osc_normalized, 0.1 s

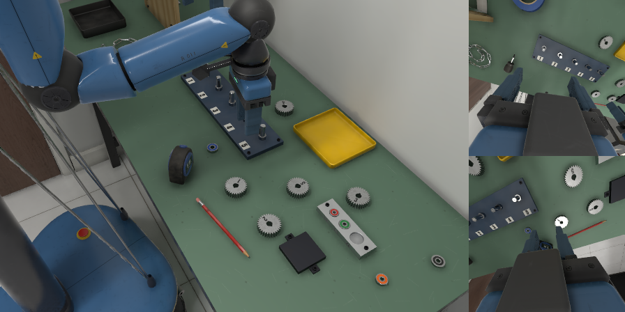R 372 -340 148, 0 0 -100, -40 -91 0, 36. L 503 -42 224, 0 0 -100, 0 -100 0, 94. Base. Camera -69 -784 730, 45 50 -74, 74 -67 0

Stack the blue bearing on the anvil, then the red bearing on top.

[-0.025, 0.116, -0.081, -0.001, 0.000, -0.112, 0.23, 0.000, 0.000, 0.000, 0.000, 0.000, 0.000, -1.00, 0.000, 0.000, 0.000]
